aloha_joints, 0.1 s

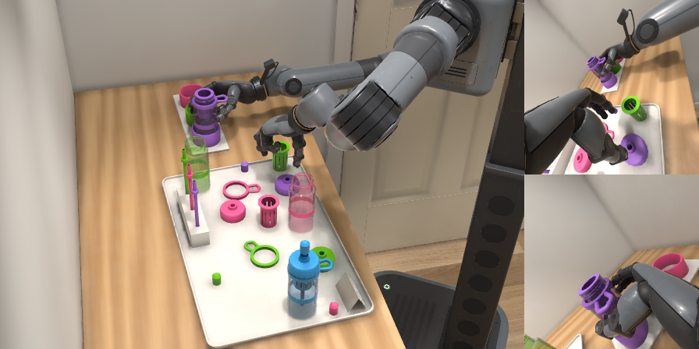R joints 12 -3 -30 77 25 -10 59, 618 109 90, 24 94 -25, 97 -25 0, 63, tips 17 7 123, 27 87 125, 6 87 125, -13 40 67. L joints 29 93 -84 141 -5 -43 90, 381 208 94, 1 0 -100, -97 26 -1, 65, tips 17 -6 124, 27 -88 125, 6 -88 125, -13 -40 66. Torso joints 771. Camera -85 1511 1183, 28 -72 -64, -93 -37 0
[0.511, 1.619, -1.463, 2.462, -0.089, -0.747, 1.562, 0.68, 0.017, -0.006, 0.124, 0.027, -0.088, 0.125, 0.006, -0.088, 0.125, -0.013, -0.040, 0.066, 0.210, -0.050, -0.531, 1.340, 0.443, -0.180, 1.028, 0.66, 0.017, 0.007, 0.123, 0.027, 0.087, 0.125, 0.006, 0.087, 0.125, -0.013, 0.040, 0.067, 0.771]

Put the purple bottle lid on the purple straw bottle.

[0.457, 1.572, -1.507, 2.407, -0.219, -0.776, 1.655, 0.68, 0.017, -0.006, 0.124, 0.028, -0.088, 0.125, 0.006, -0.088, 0.125, -0.013, -0.040, 0.066, 0.208, -0.052, -0.528, 1.345, 0.440, -0.184, 1.029, 0.57, 0.017, 0.012, 0.123, 0.027, 0.082, 0.125, 0.006, 0.082, 0.125, -0.013, 0.040, 0.067, 0.770]
